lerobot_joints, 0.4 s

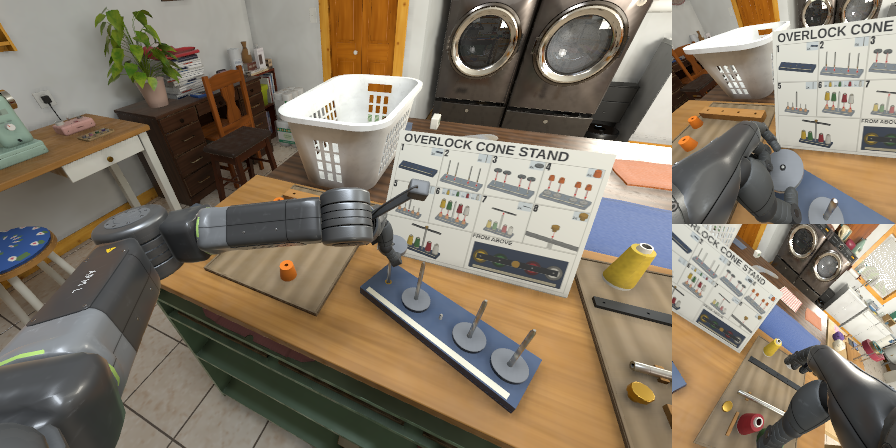R joints 109 66 -69 110 -99 92 -138, 469 -315 1115, 0 0 -100, 100 0 0, 96, tips 15 -12 123, 21 106 124, 4 106 125, -13 107 122, -28 104 102. L joints 80 45 -75 117 40 -81 110, 540 126 932, 24 -41 -88, -87 -50 0, 34, tips 15 -13 110, 15 -80 111, 6 -44 66, -10 -42 58, -22 -41 52. Torso joints 239. Base. Head 25 35. Camera 118 37 1338, 69 35 -63, 43 -90 -4
{"right_j1.pos": 109.2, "right_j2.pos": 66.4, "right_j3.pos": -69.4, "right_j4.pos": 110.0, "right_j5.pos": -98.8, "right_j6.pos": 92.3, "right_j7.pos": -138.2, "right_grip.pos": 100, "right_thumb_x.pos": 15.0, "right_thumb_y.pos": -12.0, "right_thumb_z.pos": 123.1, "right_index_x.pos": 21.1, "right_index_y.pos": 105.6, "right_index_z.pos": 124.2, "right_middle_x.pos": 3.9, "right_middle_y.pos": 106.3, "right_middle_z.pos": 125.3, "right_ring_x.pos": -12.5, "right_ring_y.pos": 106.7, "right_ring_z.pos": 121.6, "right_little_x.pos": -28.1, "right_little_y.pos": 104.4, "right_little_z.pos": 102.2, "left_j1.pos": 79.5, "left_j2.pos": 44.6, "left_j3.pos": -74.6, "left_j4.pos": 116.8, "left_j5.pos": 39.9, "left_j6.pos": -81.1, "left_j7.pos": 109.6, "left_grip.pos": 35, "left_thumb_x.pos": 15.5, "left_thumb_y.pos": -13.1, "left_thumb_z.pos": 110.0, "left_index_x.pos": 15.2, "left_index_y.pos": -79.9, "left_index_z.pos": 110.6, "left_middle_x.pos": 6.4, "left_middle_y.pos": -43.8, "left_middle_z.pos": 65.8, "left_ring_x.pos": -9.8, "left_ring_y.pos": -42.2, "left_ring_z.pos": 58.0, "left_little_x.pos": -21.9, "left_little_y.pos": -41.3, "left_little_z.pos": 52.4, "t1.pos": 239.4, "forward.pos": 0.0, "left.pos": 0.0, "turn_left.pos": 0.0, "pan.pos": 25.3, "tilt.pos": 34.6}

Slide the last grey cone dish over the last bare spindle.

{"right_j1.pos": 109.3, "right_j2.pos": 66.4, "right_j3.pos": -69.3, "right_j4.pos": 109.9, "right_j5.pos": -98.7, "right_j6.pos": 92.4, "right_j7.pos": -138.2, "right_grip.pos": 100, "right_thumb_x.pos": 14.9, "right_thumb_y.pos": -12.0, "right_thumb_z.pos": 123.1, "right_index_x.pos": 21.1, "right_index_y.pos": 105.6, "right_index_z.pos": 124.3, "right_middle_x.pos": 3.9, "right_middle_y.pos": 106.3, "right_middle_z.pos": 125.3, "right_ring_x.pos": -12.6, "right_ring_y.pos": 106.7, "right_ring_z.pos": 121.6, "right_little_x.pos": -28.2, "right_little_y.pos": 104.3, "right_little_z.pos": 102.2, "left_j1.pos": 76.1, "left_j2.pos": 44.7, "left_j3.pos": -77.3, "left_j4.pos": 115.9, "left_j5.pos": 35.2, "left_j6.pos": -77.6, "left_j7.pos": 111.5, "left_grip.pos": 20, "left_thumb_x.pos": 16.3, "left_thumb_y.pos": -17.4, "left_thumb_z.pos": 110.1, "left_index_x.pos": 16.0, "left_index_y.pos": -75.8, "left_index_z.pos": 110.0, "left_middle_x.pos": 6.4, "left_middle_y.pos": -43.8, "left_middle_z.pos": 65.7, "left_ring_x.pos": -9.9, "left_ring_y.pos": -41.4, "left_ring_z.pos": 58.6, "left_little_x.pos": -21.6, "left_little_y.pos": -41.3, "left_little_z.pos": 52.3, "t1.pos": 238.7, "forward.pos": 0.0, "left.pos": 0.0, "turn_left.pos": 0.0, "pan.pos": 25.3, "tilt.pos": 34.6}
